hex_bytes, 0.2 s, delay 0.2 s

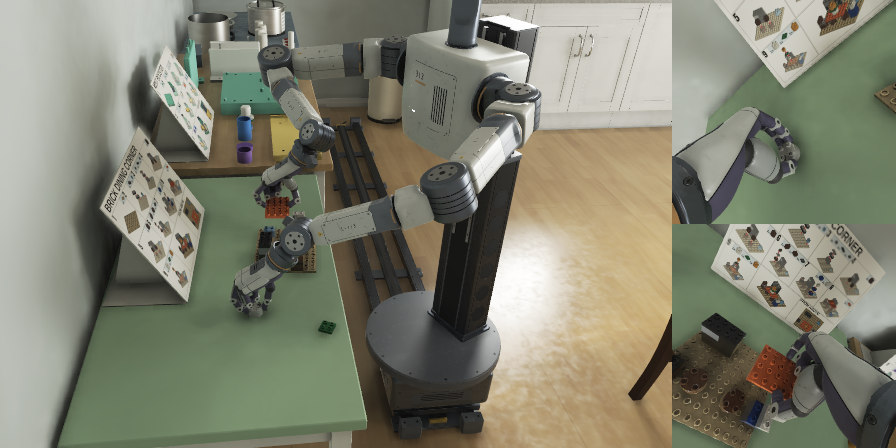R -135 823 1381, 0 100 -4, -100 -1 -7, 36, tips 15 12 111, 15 81 112, 6 45 64, -10 43 57, -22 41 52. L -163 896 1061, 0 100 0, 100 0 10, 24, tips 15 -25 124, 24 -63 126, 7 -65 125, -10 -43 56, -22 -42 51. Base. Camera 918, 1 53 85, 100 -3 0

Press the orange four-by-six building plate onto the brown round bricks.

9237188EE80082683DCA4800800800800800800800800800800800800800800800800800800800800800E64800800800800800800800800800800800800800800800800800800
